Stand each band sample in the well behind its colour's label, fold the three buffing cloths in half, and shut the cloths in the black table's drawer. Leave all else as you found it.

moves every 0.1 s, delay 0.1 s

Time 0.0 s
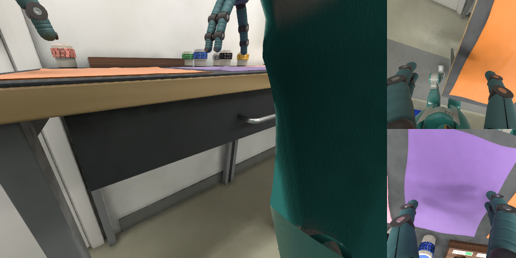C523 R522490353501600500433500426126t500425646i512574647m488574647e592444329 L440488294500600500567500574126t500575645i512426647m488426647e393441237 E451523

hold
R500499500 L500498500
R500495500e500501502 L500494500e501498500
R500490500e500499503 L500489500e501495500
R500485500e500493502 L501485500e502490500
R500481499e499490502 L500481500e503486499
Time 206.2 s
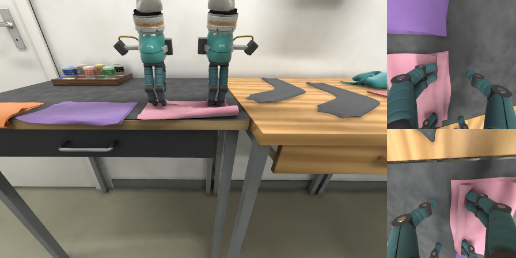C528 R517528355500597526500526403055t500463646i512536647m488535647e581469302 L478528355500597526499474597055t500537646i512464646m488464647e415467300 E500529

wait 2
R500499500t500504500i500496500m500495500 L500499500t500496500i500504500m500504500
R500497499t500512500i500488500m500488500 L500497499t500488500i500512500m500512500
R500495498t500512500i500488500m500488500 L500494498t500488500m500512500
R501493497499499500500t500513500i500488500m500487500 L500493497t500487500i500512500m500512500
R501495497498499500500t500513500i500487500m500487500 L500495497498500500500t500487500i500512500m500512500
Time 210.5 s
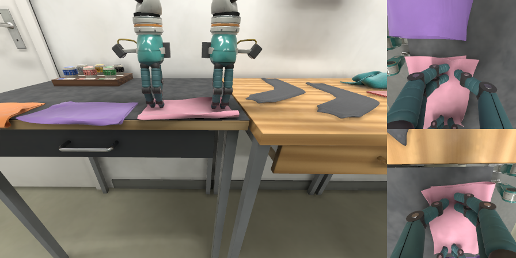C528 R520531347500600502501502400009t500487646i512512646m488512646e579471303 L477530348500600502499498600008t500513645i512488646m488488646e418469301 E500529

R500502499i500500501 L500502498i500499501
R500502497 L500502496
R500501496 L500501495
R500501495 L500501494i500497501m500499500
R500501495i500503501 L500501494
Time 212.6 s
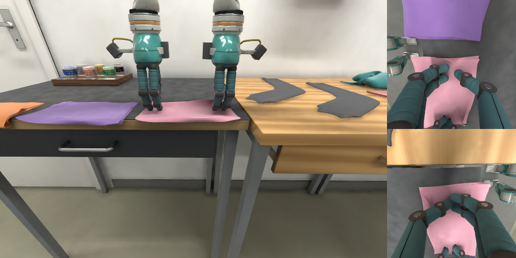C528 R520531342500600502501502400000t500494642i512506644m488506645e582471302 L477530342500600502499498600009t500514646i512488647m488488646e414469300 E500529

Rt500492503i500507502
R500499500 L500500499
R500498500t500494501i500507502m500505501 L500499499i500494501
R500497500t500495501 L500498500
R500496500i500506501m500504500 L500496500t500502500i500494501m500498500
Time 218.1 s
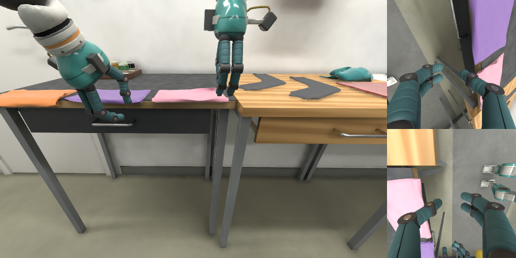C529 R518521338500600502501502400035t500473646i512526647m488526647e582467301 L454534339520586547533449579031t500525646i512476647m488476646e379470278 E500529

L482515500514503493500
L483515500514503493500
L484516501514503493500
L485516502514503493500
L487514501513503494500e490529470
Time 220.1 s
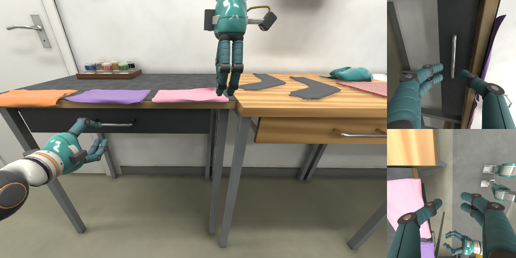C529 R518521338500600502501502400035t500473646i512526647m488526647e582467301 L432558345504514599502401514031t500525646i512476647m488476646e428548212 E500529

L498503518504496499500
L499502515
L500501509
L500500504
hold
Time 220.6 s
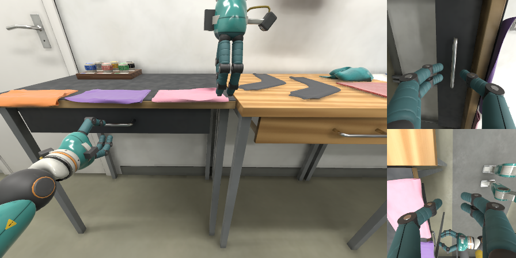C529 R518521338500600502501502400035t500473646i512526647m488526647e582467301 L431559352500509600500400509031t500525646i512476647m488476646e434549219 E500529

hold
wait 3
L500500500501500500500
hold
hold
L500500501
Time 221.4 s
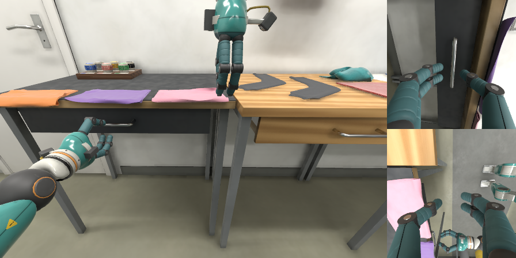C529 R518521338500600502501502400035t500473646i512526647m488526647e582467301 L431559352500508600500400508031t500525646i512476647m488476646e434549219 E500529

L500500503
L500500507
L500500510e504500511
L500500513e505500513
L500501514e504499515
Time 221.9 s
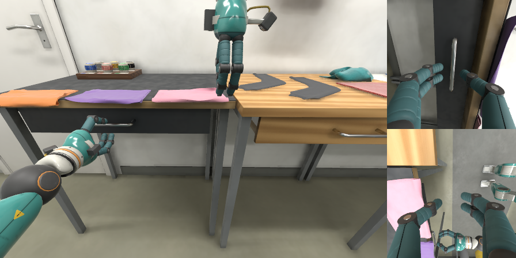C529 R518521338500600502501502400035t500473646i512526647m488526647e582467301 L431559355500508600500400508031t500525646i512476647m488476646e435549222 E500529

L500500515e503499515
L500500515e503499515
L500500513e502499513
L500500511e501499511
L500500507e501499508
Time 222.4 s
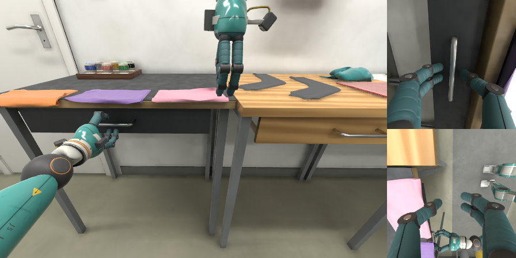C529 R518521338500600502501502400035t500473646i512526647m488526647e582467301 L431559364500508600500400508031t500525646i512476647m488476646e436548231 E500529

L500500505e502499505
Le502500503
hold
hold
hold
Lt500495500i500506500m500505500
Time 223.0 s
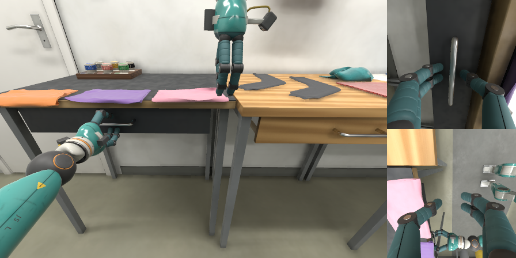C529 R518521338500600502501502400035t500473646i512526647m488526647e582467301 L431559365500508600500400508031t500525646i512476647m488476646e437548232 E500529

hold
Lt500495500
Lt500495500i500506500m500505500
Lt500495500i500506500m500505500
Lt500495500i500506500
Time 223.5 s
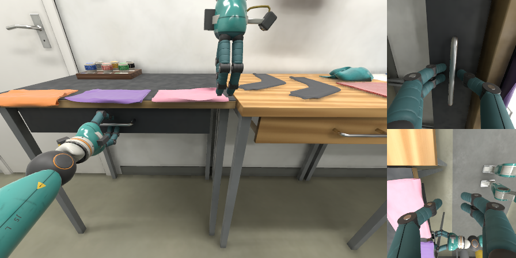C529 R518521338500600502501502400035t500473646i512526647m488526647e582467301 L431559365500508600500400508018t500518646i512483647m488482646e437548232 E500529

Lt500495500i500506500m500505500
Lt500495500i500506500m500505500
Lt500495500i500506500m500505500
Lt500495500i500506500m500505500
Lt500495500i500505500m500505500
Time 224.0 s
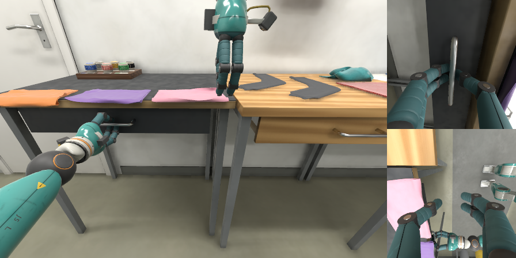C529 R518521338500600502501502400035t500473646i512526647m488526647e582467301 L431559365500508600500400508003t500511646i512492647m488489647e437548232 E500529

Lt500495500m500505500
Lt500499500m500505500
Lt500496498i500503498m500502499
Lt500488493i500510495m500507496
Lt500479487i500517491m500514492
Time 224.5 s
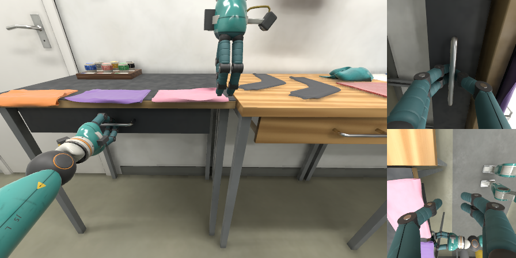C529 R518521338500600502501502400035t500473646i512526647m488526647e582467301 L431559365500508600500400508000t500507646i512497646m488495646e437548232 E500529

Lt500474483i500520488m500518490
L500501498m500516491
L500502496i500518489
L500502494
L500502491
L500502489e504501490
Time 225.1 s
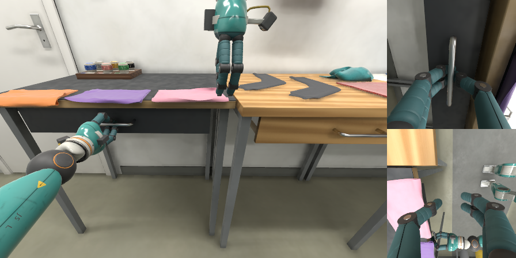C529 R518521338500600502501502400035t500473646i512526647m488526647e582467301 L431558365500508600500400508000t500504644i512500645m488499644e437548232 E500529

L500502487e504501488
L500502485e502501486
L500502484e501502485
L500502483e501502484
L500502481e502502482
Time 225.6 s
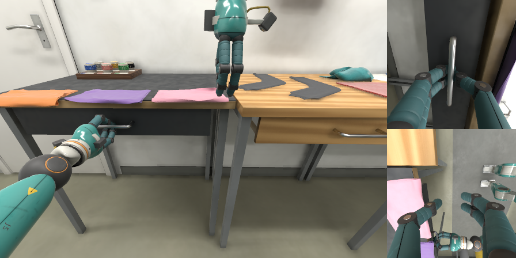C529 R518521338500600502501502400035t500473646i512526647m488526647e582467301 L431559361500508600500400508000t500504644i512500645m488499644e438549228 E500529

L500502479
L500502478
L500502476
L500502474
L500502472
